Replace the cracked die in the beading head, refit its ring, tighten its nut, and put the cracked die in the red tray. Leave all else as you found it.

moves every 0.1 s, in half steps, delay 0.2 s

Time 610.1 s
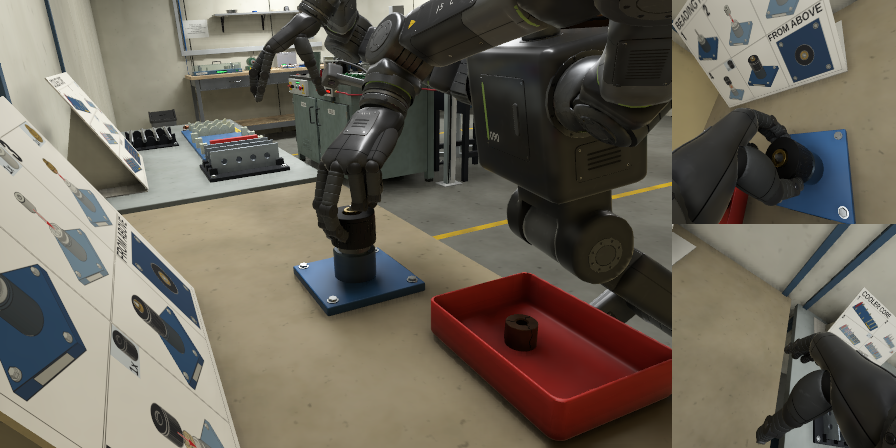C520 R481523485500600500401500483096t515488623i521606624m504606625r487607622l472604602e513500564 L505555392501600500577500564047t516485624i524423625m506422625r490459561l479460555e570491346

L502498499502604501500
L502498499502600501500r500499497l500499498
L501498498500594500500
L501498498502590501500
L501498498502590501500r499499499l500499499e506524493
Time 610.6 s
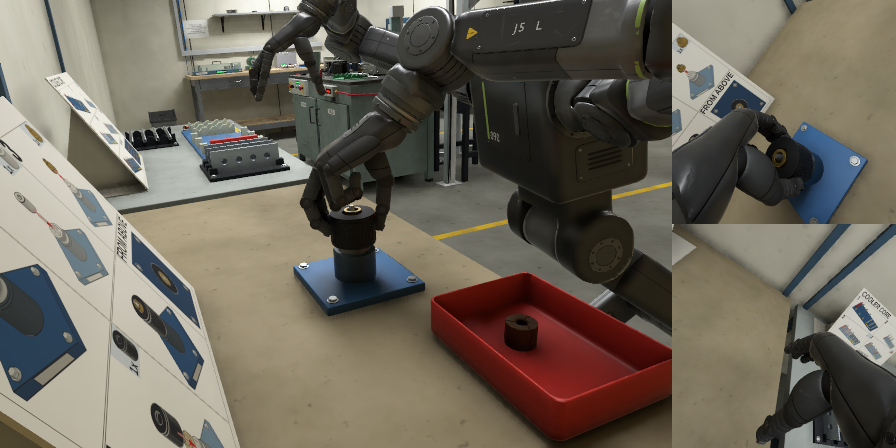C520 R481523485500600500401500483096t515488623i521606624m504606625r487607622l472604602e513500564 L505555393500600499598500478047t516485624i524423625m506422625r490459557l479460552e588506336

L501498498502590501500
L501498498501592498500
L501498498501598498500e445498510
L499498498502602499500
L499498498502608499500t500459486r500499499
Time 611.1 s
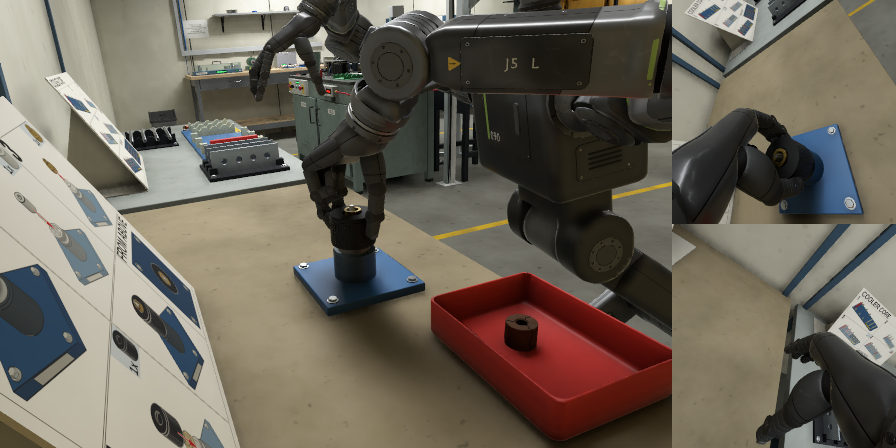C520 R481523486500600500401500484096t515488623i521606624m504606625r487607622l472604602e513500564 L505555393499600499551499414047t516485624i524423625m506422625r490458556l478459551e584509336

L498496499501610498500
L500498500501612498500
L498498499501612498500e405474551
L498498499500612500500e409462560
L498496501498614499500
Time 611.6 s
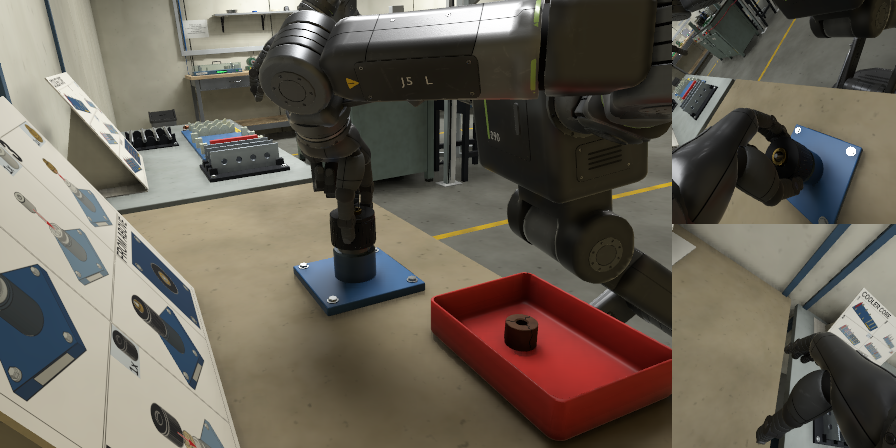C520 R481523485500600500401500483096t515488623i521606624m504606625r487607622l472604602e512500564 L505555392499600501458500409047t515484624i524423625m506422625r490457556l478459551e562505344

L499498502498614499500e429466564
L499498502498614499500
L499496502498612499500e450474555
L499496504498604499500e464470548
L499496504498582499500
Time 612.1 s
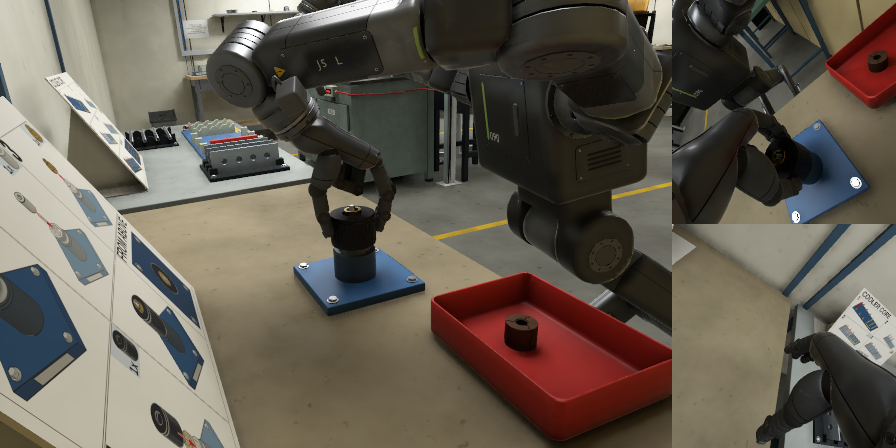C520 R481523485500600500401500483096t515488623i521606624m504606625r487607622l472604602e512500564 L505555392500600501401500487047t514484624i524423625m506422625r490457556l478459551e546498358

L501496502498556499500
L501496502498528499500
hold
hold
L501496502500498500500t502467491i498518496m500519494
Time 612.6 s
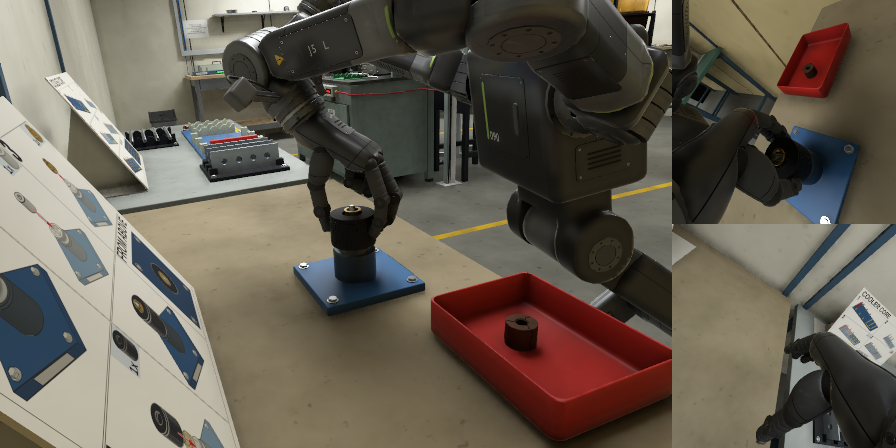C520 R481523485500600500401500483096t515488623i521606624m504606625r487607622l472604602e513499564 L505555392501600500405501530047t514484624i524423625m506422625r490457556l478459551e544494362

L501496502500494500500t500487498i499507499m500507498
L501496502500488500500t500501500i500499500m500499500
L501496502500480500500t500501500i500499500
L501498502500462500500t500501500i500498500m500499500
L501498502499440502500t500502500i500498500m500499500
L501498502499416502500t501505500i500496500m500496500r500500501l500500501
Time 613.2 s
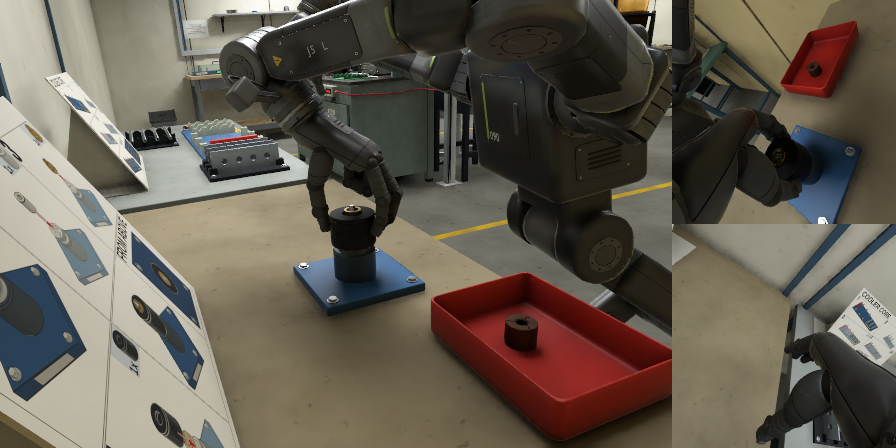C520 R481523485500600500401500483096t515488623i521606624m504606625r487607622l472604602e513499564 L505555392501600500402501520052t514487624i524421626m506419625r490457556l478459551e544495362

L502498501500398500500t501508500i499491500m500491500r500501504
L502498499502388501500t501506500r500503505l501502505
L502498499502388501500t501502500i499497500m500497500r500502506l500501503
L502496499502388501500i500502500m500502500l501503504
L504498501500388500500l501502503
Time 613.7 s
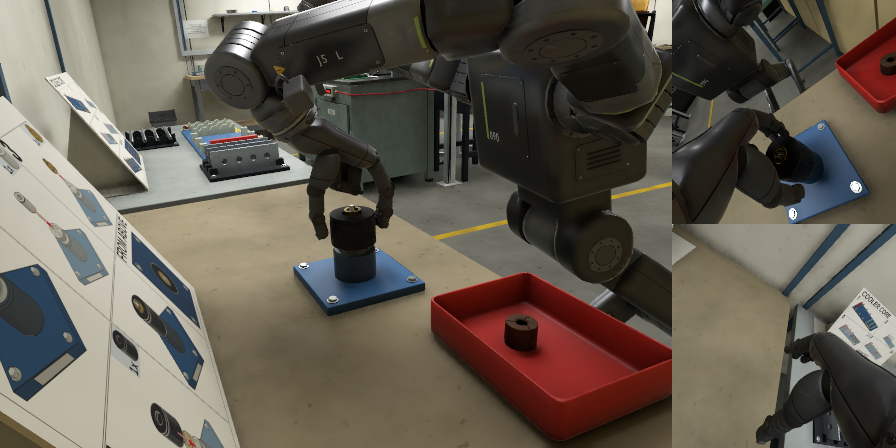C520 R481523486500600500401500483096t515488623i521606624m504606625r487607622l472604602e513499565 L504555392500600500419500441068t514494624i524411626m506411626r490459560l478460554e554496353

L504498501500388500500r500500502l501501503
L504498501499388502500r500500502
L502496501501388502500r500500502
L501496502501390502500r500500502l500499501
L503498503501398502500
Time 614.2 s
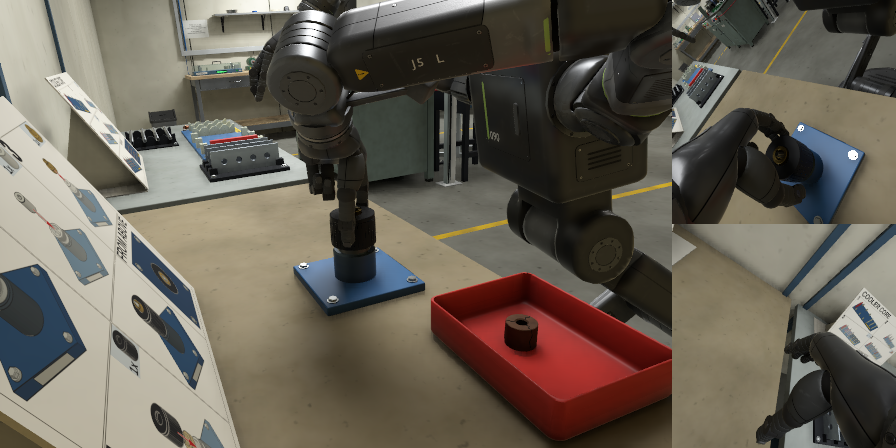C520 R481523485500600500401500483096t515488623i521606624m504606625r487607622l472604602e513499564 L505555392500600499506499400065t515493624i524414626m506413626r490460564l479462558e576497341

L503498503499404502500l500500501e564468501
L501496502500410500500
L501496504500416500500e530408543
L501498504500422500500
L501496502500430500500e495364602
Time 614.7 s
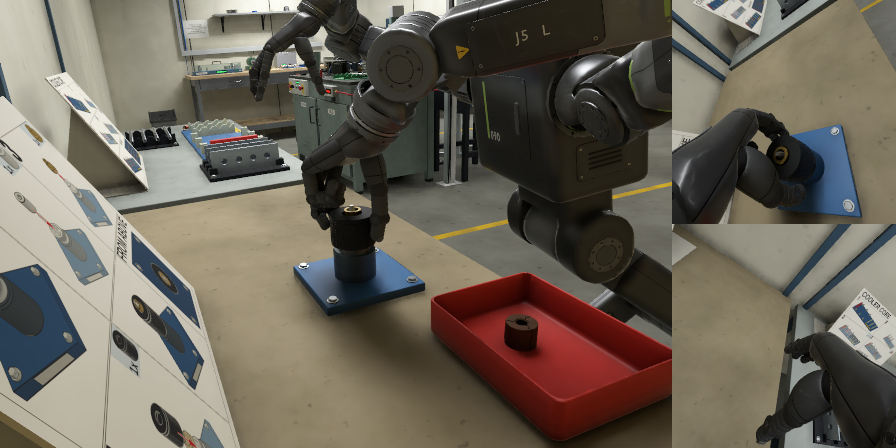C520 R481522485500600500401500483096t515488623i521606624m504606625r487607622l472604602e513499564 L504555392500600500580500440065t515493624i524414626m506413626r490460566l478461559e591486344

L503496503500438500500e485372616
L503496503500442500500e480404604
L503498503500444500500e479448569
L502498501500436500500e479486523
L500498500500424500500e471510494
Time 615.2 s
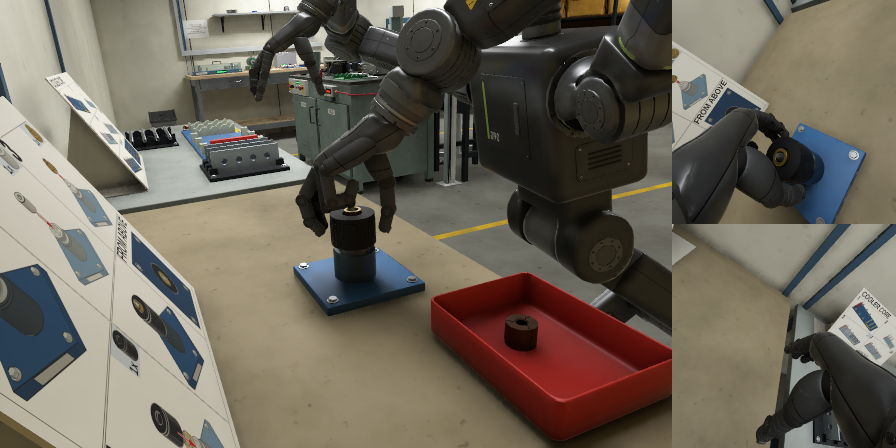C520 R481523486500600500401500483096t515488623i521606624m504606625r487607622l472604602e513499564 L505555392500600500600500493065t515493624i524414626m506413626r490460566l478461559e588460367

L500498500499414502500e454520487
L500498500499404502500e431524494
L500498500500394500500e413528501
L499498502500388500500e401538506
L501498502500388500500e398554501
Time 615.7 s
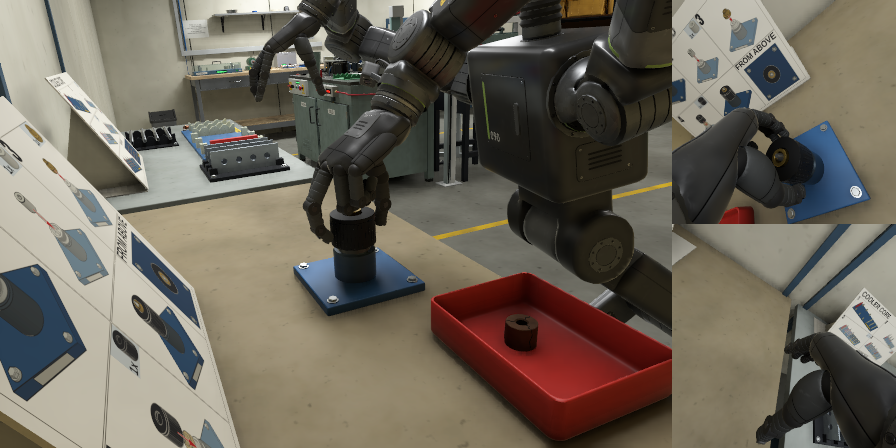C520 R481522485500600500401500483096t515488623i521606624m504606625r487607622l472604602e513499564 L505555392500600500579500562065t515493624i524414626m506413626r490460566l478461559e574465366

L503498503500386500500e400570494
L504500501501390498500e411576492
L504502501501408498500e431568494
L504500501501432498500e456550494
L504498501502462499500
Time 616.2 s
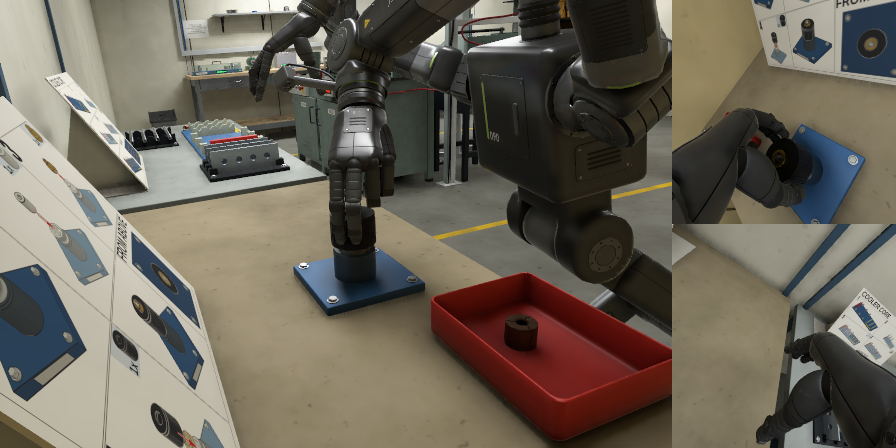C520 R481523486500600500401500483096t515488623i521606624m504606625r487607622l472604602e512500564 L504555392500600499493501600065t515493624i524414626m506413626r490460566l478461559e552481365

hold
hold
L502500501500500500500
hold
hold
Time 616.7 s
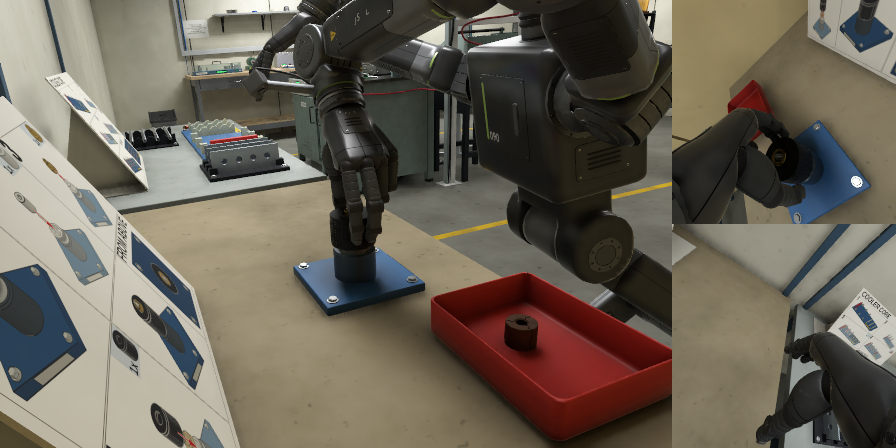C520 R481522486500600500401500483096t515488623i521606624m504606625r487607622l472604602e513500564 L505555392500600500470500595065t515493624i524414626m506413626r490460566l478461559e549484365

L502498501500502500500t500494500i500504500m500506500
L502498501500506500500t500488500i500510500m500511500
L502498501500510500500t500488500i500511500m500512500
L502498501500520500500t500489500i500511500m500511500
L502498501500538500500t500493499i500502499m500504498
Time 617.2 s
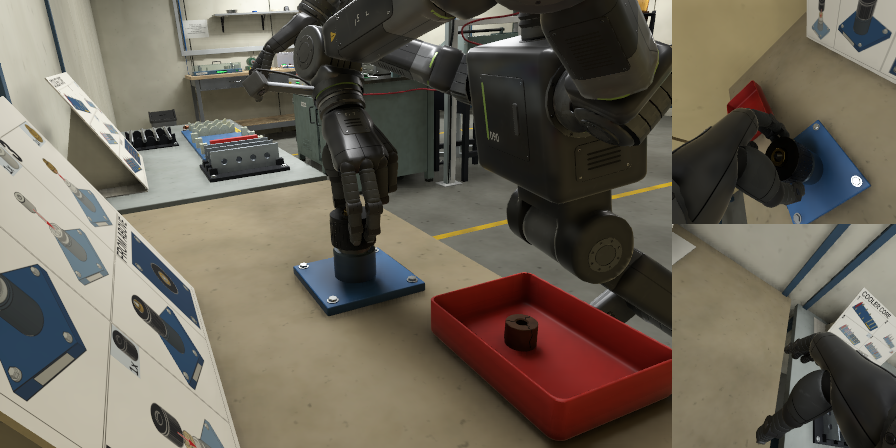C520 R481523486500600500401500483096t515488623i521606624m504606625r487607622l472604602e513500564 L505555392501600500472500596052t515487624i524420626m506420626r490460566l478461559e549484365

L502498501500560500500t501477496i499509498m500511496r500500498l501499498e526504472
L502498501500584500500t503462489i498516496m500517493r500500497
L502498501500602500500t503459487i498519496m500520493l501499497
L502496501501610502500t503458486i498520496m500522493r500500497e575530431
L501496498501610502500r500500497l500500498
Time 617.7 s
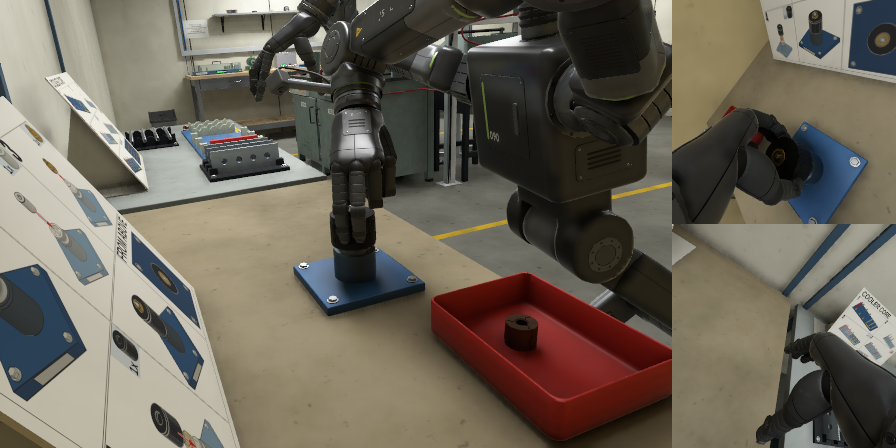C520 R481523486500600500401500483096t515488623i521606624m504606625r487607622l472604602e513499564 L505555393501600500522500597048t516485624i524422625m506422625r490460564l479460558e558485357

L501498498500612500500l500500498
L500498500498612499500r500500497l500500498e595568433
L500498500499608502500
L500498500501604502500r500499497l500499498
L501496498502600501500
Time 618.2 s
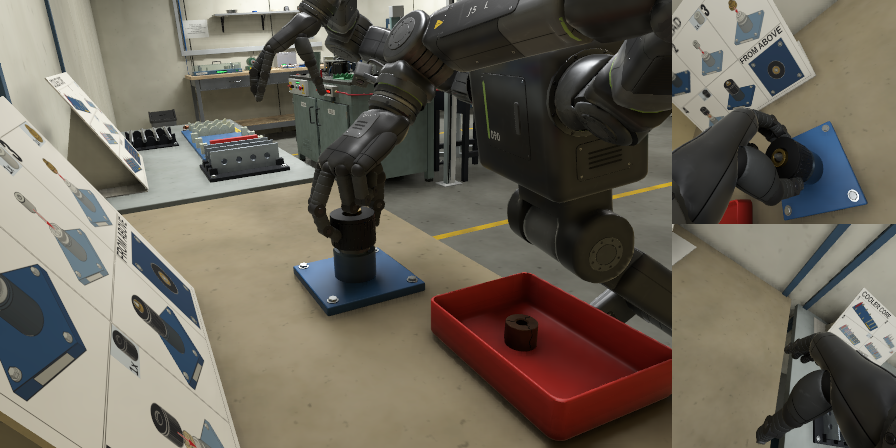C520 R481523485500600500401500483096t515488623i521606624m504606625r487607622l472604602e512500564 L505555393501600499594499535047t516485624i524423625m506422625r490460560l479460554e580499340

L500496500500594500500
L500498500499590502500r500499498l500499498e517534490
L500498500502590501500
L500498500502588499500
L498498499502592499500t501459486i497521495r499499499
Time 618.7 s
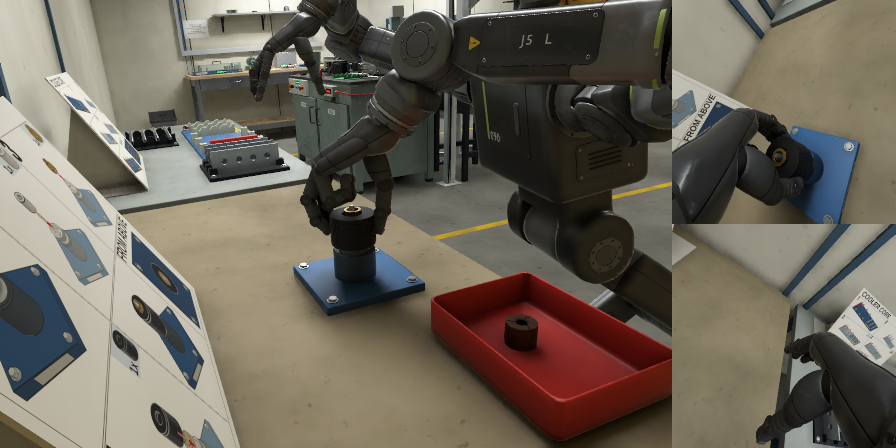C520 R481522485500600500401500483096t515488623i521606624m504606625r487607622l472604602e513499564 L505555392500600499588500453047t517484624i525422625m506422625r490459557l478459552e589509335

L500496500502596501500
L500496500502602501500e434496515
L499498502501606498500
L499498502501612498500
L499496502501614498500e401474546
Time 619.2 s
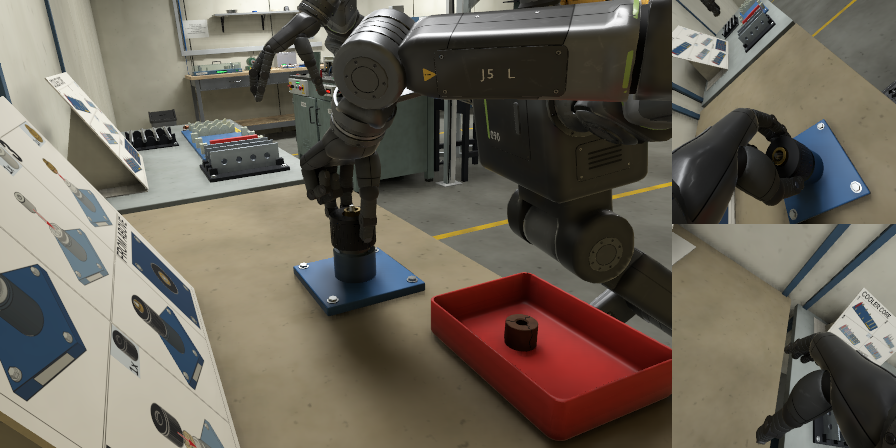C520 R481523485500600500401500484096t515488623i521606624m504606625r487607622l472604602e512500564 L505555392499600500523500403047t517484624i525422625m506422625r490458556l478458551e576508338

L499498502501614498500
L499498502501612498500e409466560
L499496502501612498500
L499496502499612498500t500460486r500499500e429468564
L499498502499612498500
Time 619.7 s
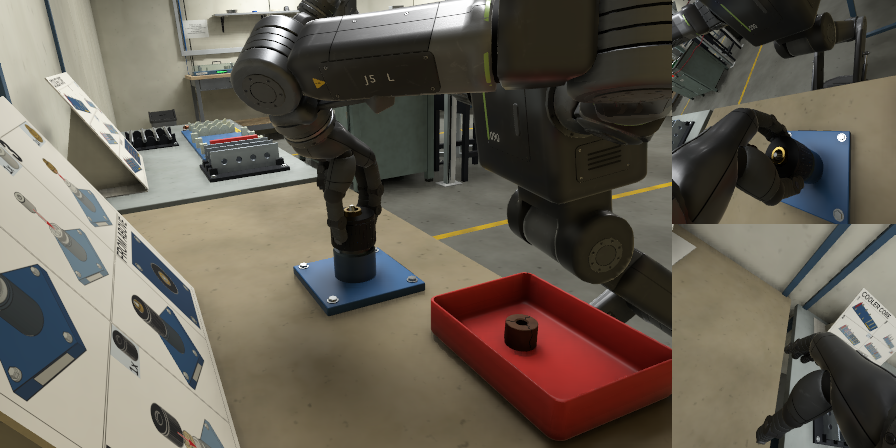C520 R481522485500600500401500483096t515488623i521606624m504606625r487607622l472604602e513499564 L505555392499600501431500428047t517484624i524422625m506421625r490458556l478458551e554501350

L499496502498614499500e454468556
L501496502498602499500e466466549
L501496502498582499500
L501496502498554499500
L501496502498526499500
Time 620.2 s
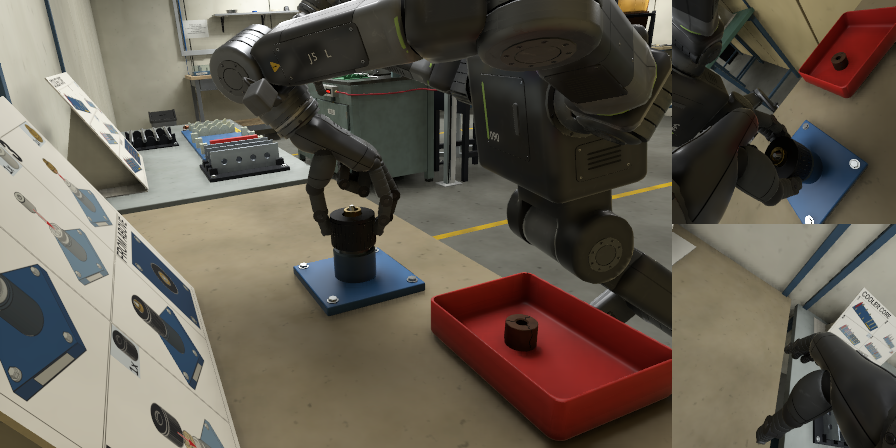C520 R481523485500600500401500483096t515488623i521606624m504606625r487607622l472604602e513499564 L505556392500600501401500513047t514484624i524422625m506421625r490457556l478458551e544495362

hold
hold
hold
L501496502500498500500t501479496i499511499m500512498
L501496502500494500500t500499500i500501500m500501500
L501496502500488500500t500501500i500499500m500499500
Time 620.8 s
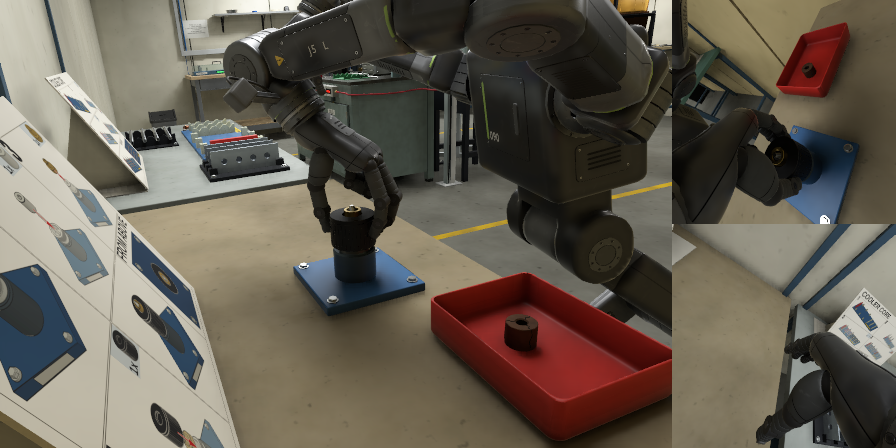C520 R481523485500600500401500483096t515488623i521606624m504606625r487607622l472604602e513499564 L505556392500600500405500530047t514484624i524422625m506421625r490457556l478458551e544494363

L501498502500480500500t500501500i499499500m500499500
L501498502500462500500t500501500i499498500m500499500
L502498501500440500500t500502500i499498500m500498500
L502498499500416500500t501510499i500492499m500492499r500501502l501502502
L502498499500398500500t501508500i500491500m500491499r500502506l501503503
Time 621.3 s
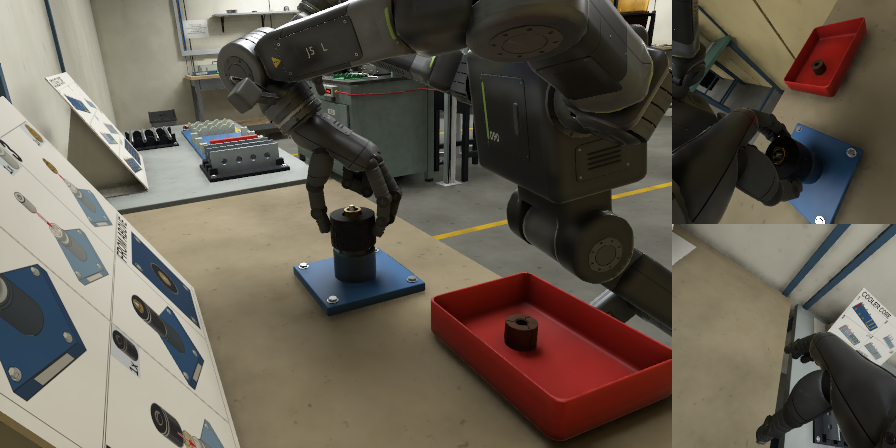C520 R481523486500600500401500483096t515488623i521606624m504606625r487607622l472604602e513499564 L504555393500600500400500510053t514487624i524418626m506418626r490457556l478458551e545495361

L502498499500390500500t501505500i500494500m500495499r500501505l500502505
L502498499502388501500i499500500m500501500r500501503l500501504
L504496501501388502500t500499500i499504500r500500502
L504496501499388502500t500499500m500503500r500500502l501500502
L504498501500388500500t500499500r500500502l501500502
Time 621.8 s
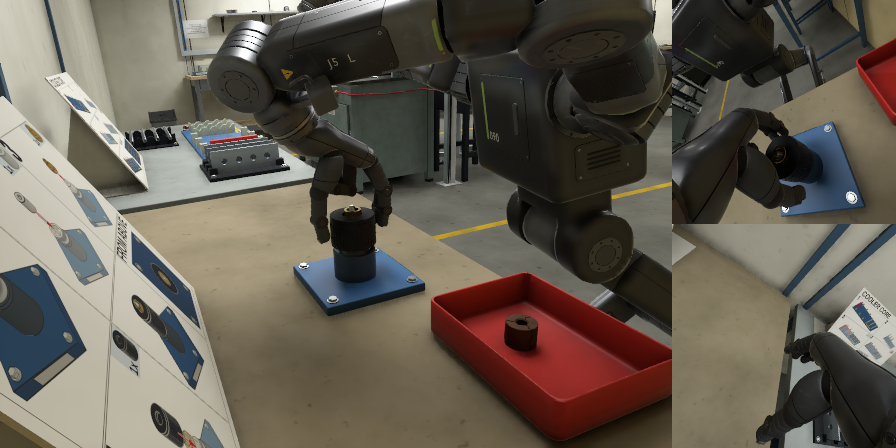C520 R481523485500600500401500483096t515488623i521606624m504606625r487607622l472604602e513499565 L504556392500600500432500427068t515494624i524411625m506412625r490459561l478461556e557496350

L502498501502388501500r500500502
L502498501501388502500r500500502l500500502
L503496503499390502500r500500502
L503496503499396502500
L501496504499402502500r500501501
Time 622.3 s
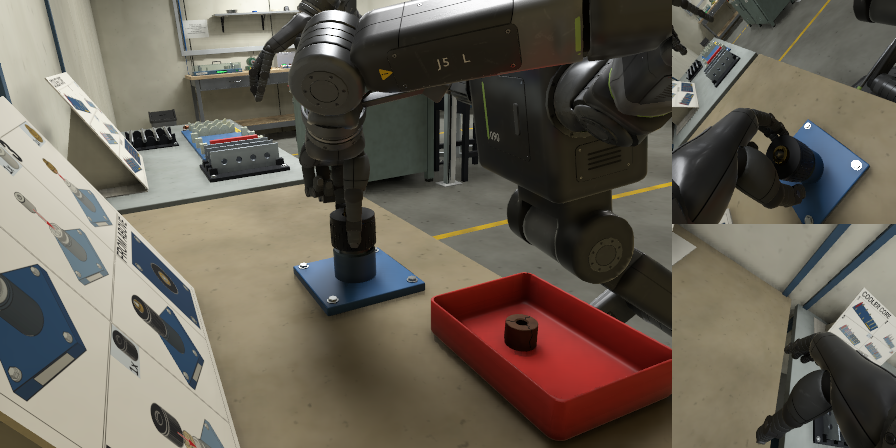C520 R481523485500600500401500483096t515488623i521606624m504606625r487607622l472604602e513500564 L504556392500600500525500403064t515493624i523414625m506414625r490459565l479461559e581497340

L501498504499410502500e547446517
L503498505499418502500e530406543
L501498502500422500500e513372576
L501496502500428500500
L501496502500438500500e483378616
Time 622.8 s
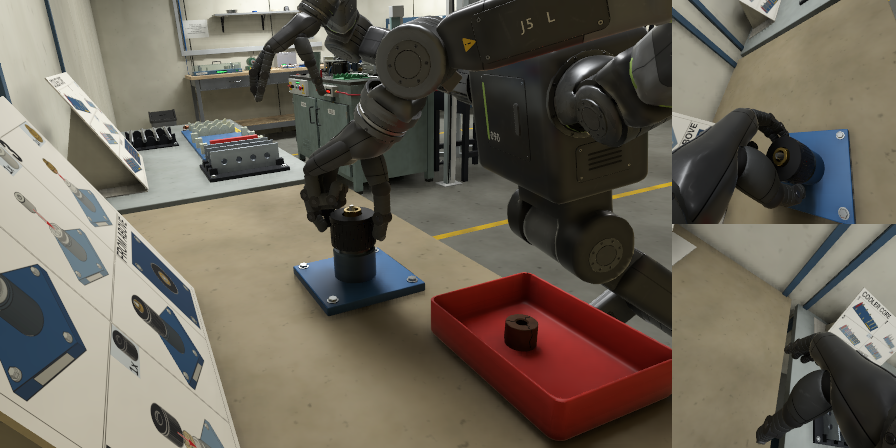C520 R481522485500600500401500483096t515488623i521606624m504606625r487607622l472604602e513499564 L504556392500600500587500451064t515493624i523414625m506414625r490460566l478461559e591479348

L503496503500446500500e481410601
L504498501500448500500e483452562
L502498501500440500500e484486522
L500498500500428500500e473512493
L500498500501418502500e459520485
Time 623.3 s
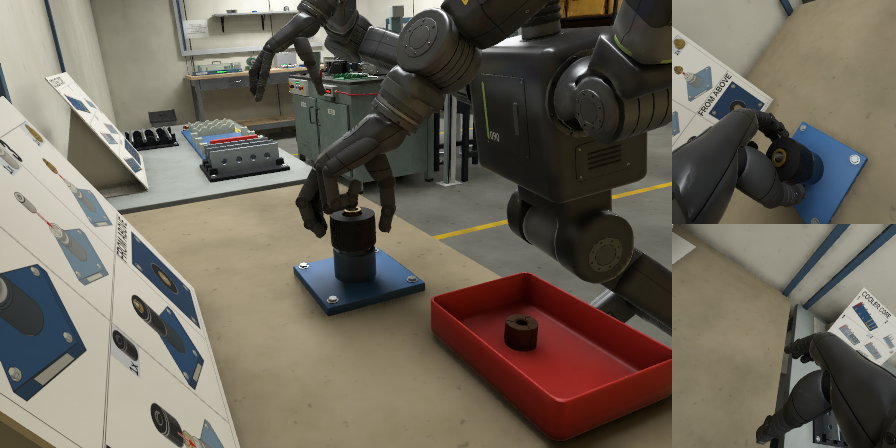C520 R481523486500600500401500483096t515488623i521606624m504606625r487607622l472604602e512500564 L505555392500600499600500502064t515493624i523414625m506414625r490460566l478461559e587460368

L500498500499406502500e436522491
L499498502500396500500e415528500
L501498502500388500500e403536507
L501498502500386500500e398550503
L504498501500386500500e399566498
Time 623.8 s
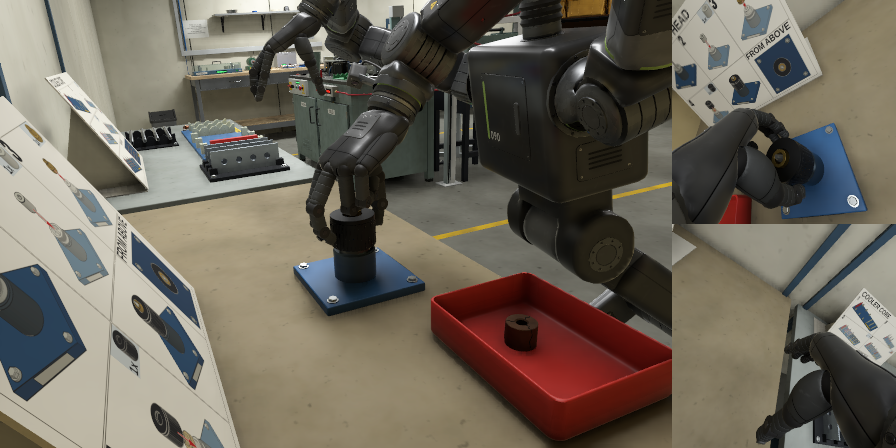C520 R481523485500600500401500484096t515488623i521606624m504606625r487607622l472604602e513500564 L504555392500600500568500573064t515493624i523414625m506414625r490460566l478461559e570467366

L504500501501388498500e409576492
L504500501501406498500e429570493
L504500501501426498500e450556495
L504500501501456498500
hold
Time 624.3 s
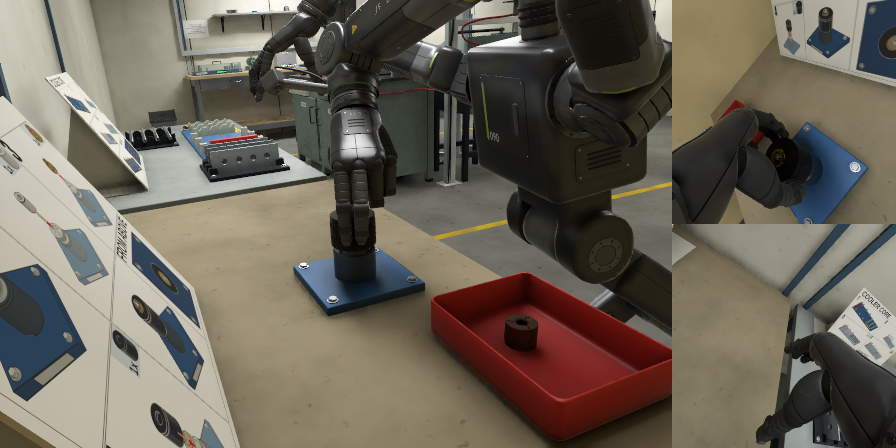C520 R481523485500600500401500483096t515488623i521606624m504606625r487607622l472604602e513500564 L504555392500600499483501599064t515493624i523414625m506414625r490460566l478461559e550483365

hold
L500498500502500501500
L500498500
Lt500495500i500505500m500504500
L502498501500502500500t500489500i500510500m500510500
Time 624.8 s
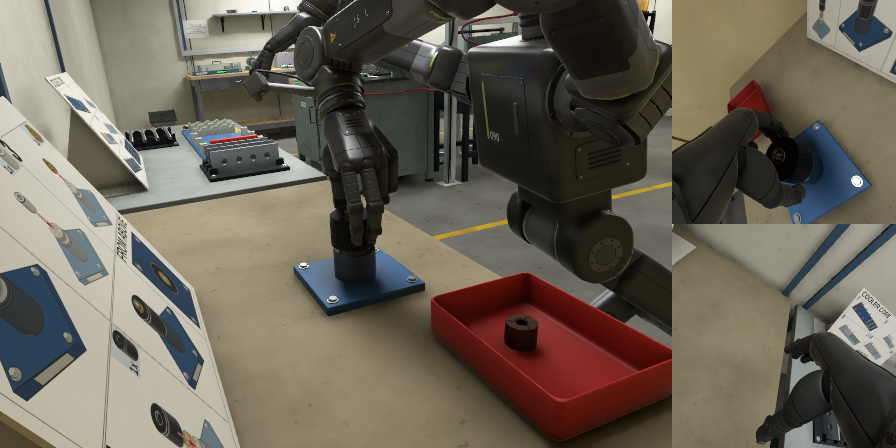C520 R481523486500600500401500483096t515488623i521606624m504606625r487607622l472604602e513499564 L505555392501600500470500595064t515493624i523414625m506414625r490460566l478461559e549484365

L502498501500506500500t500487500i500512500m500512500
L502498501500512500500t500488500i500511500m500512500
L502498501500524500500t500490499i500505499m500504499r500500499
L502498501499546502500t502474495i499511498m500510497r500500497l501499498e517504482
L501498502499568502500t503459488i498518496m500517494
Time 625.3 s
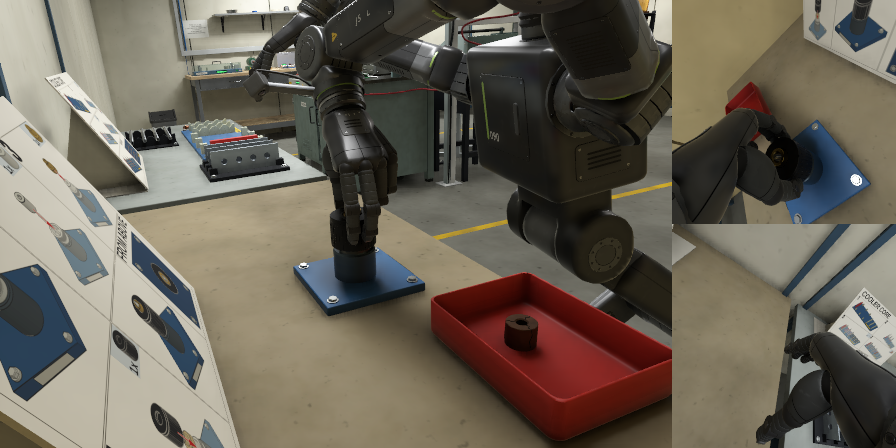C520 R481523485500600500401500483096t515488623i521606624m504606625r487607622l472604602e513499564 L505555392501600500476500597050t515487625i524422626m506422626r490460566l478461559e550484364

L502498501500590500500t503459487i498519496m500518494r500500497l501499497
L502498499500604500500t503458486i498522495m500521493r500500497e564520439
L502498499500612500500l500500498
L501498498500612500500i498522495r500500497l500500498
L501498498500614500500l500500498e598566423
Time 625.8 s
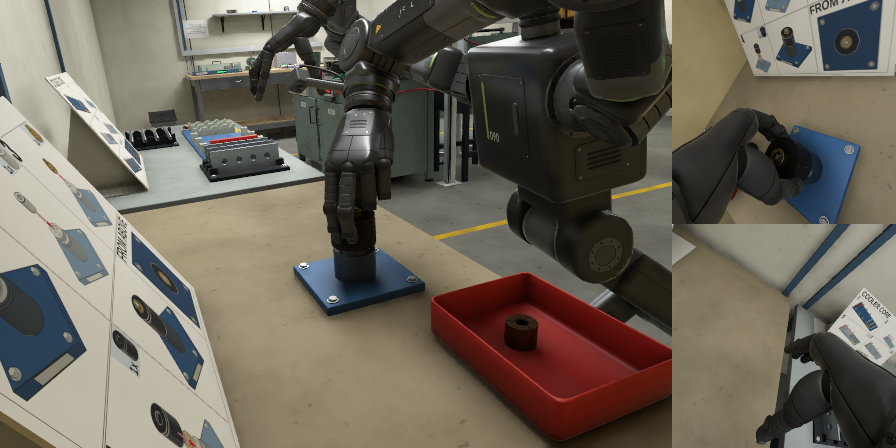C520 R481522486500600500401500483096t515488623i521606624m504606625r487607622l472604602e513499565 L505555393501600500546500589048t515484624i524422625m507421625r490460562l479460556e563487352

L501498498501612502500
L501498498501606502500r500499497l500499498
L501498498499598502500
L501498498500596500500
L499498498502594501500m499521494r500499499l500499498
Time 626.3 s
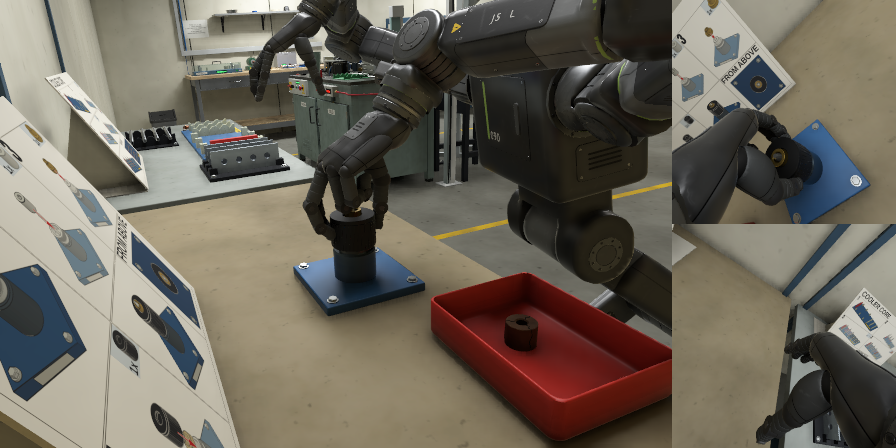C520 R481523485500600500401500483096t515488623i521606624m504606625r487607622l472604602e513500564 L505556393501600500599500512048t515485625i524423625m507422625r490459558l478459553e585503337

L499498498502590501500e515534490
L499498498502588501500
L499498498502588501500r500499499
L498498499502590501500
L498498499502596501500
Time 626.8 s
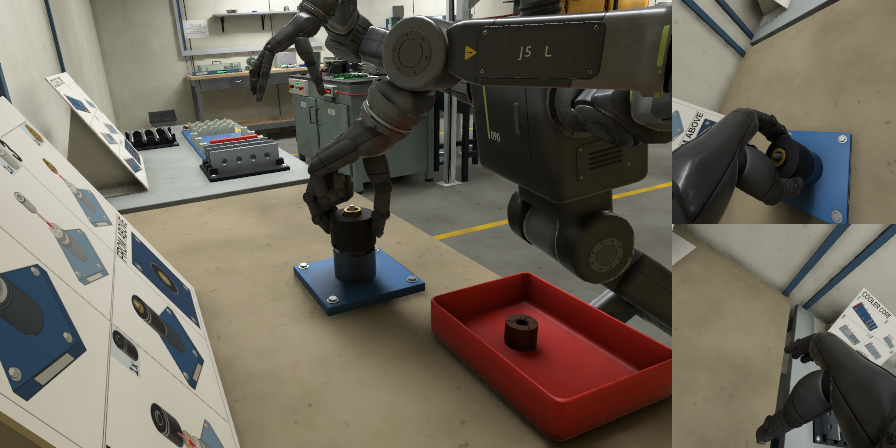C520 R481523485500600500401500483096t515488623i521606624m504606625r487607622l472604602e513500564 L505556393500600499577499436047t517485625i524423625m507422625r490458557l478458551e587510335

L498498499502600499500e427494517
L498498499501608498500
L498498501502600499500
L498498501502580499500e431482531
L498498501500550500500
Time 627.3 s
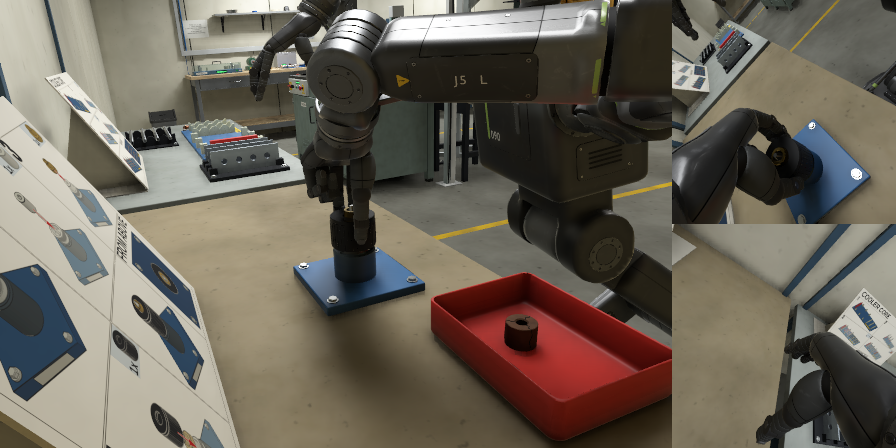C520 R481522485500600500401500483096t515488623i521606624m504606625r487607622l472604602e513499564 L505556392499600500500500400047t517484625i524422625m507422625r490458556l478458551e570507340

L498498501500522500500
hold
hold
hold
L499498502501516498500t499459486r499499500
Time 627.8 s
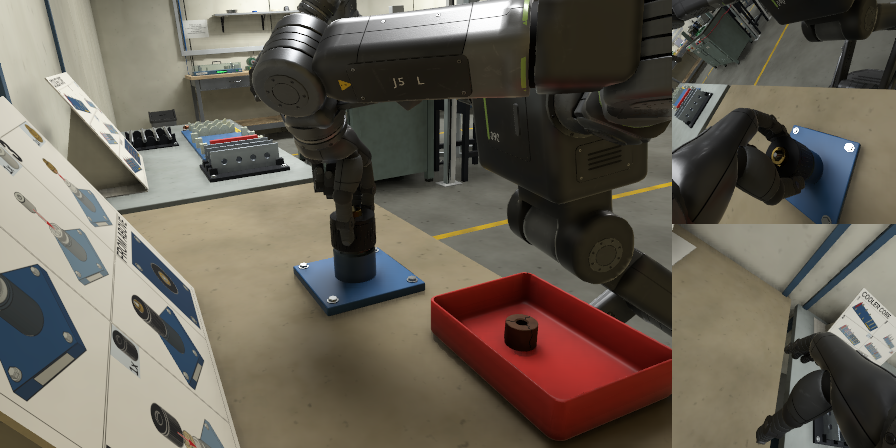C520 R481522485500600500401500483096t515488623i521606624m504606625r487607622l472604602e512500564 L505556392499600501470500405047t518484625i524422625m507422625r490458556l478458551e565506343

L499498502501534498500
L498498501501542498500
L498498501500544500500
L499498502500544500500e463476529
L499498502498546499500
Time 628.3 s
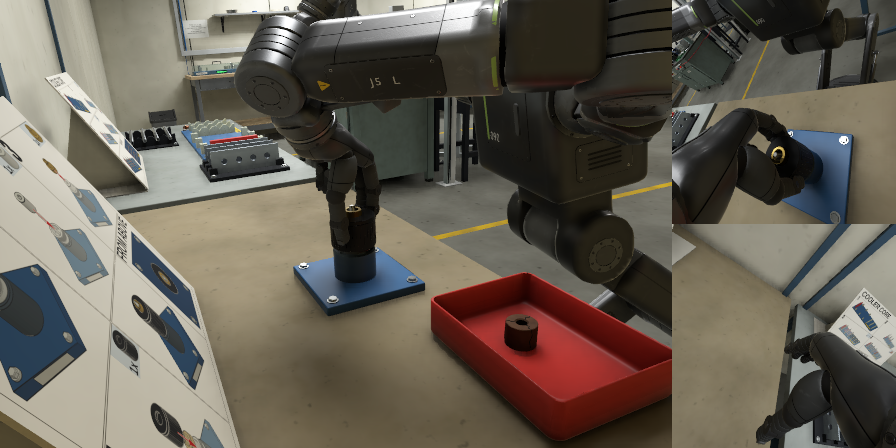C520 R481523485500600500401500483096t515488623i521606624m504606625r487607622l472604602e512500564 L505556392499600501446500416047t518484624i524421625m506421625r490457556l478458551e559505346

L499498502499546498500t497460486i498524495m500521493
L499498502501544498500
L500498500500534500500t495460486
L502498501498524499500
L502498499500494500500t489460486
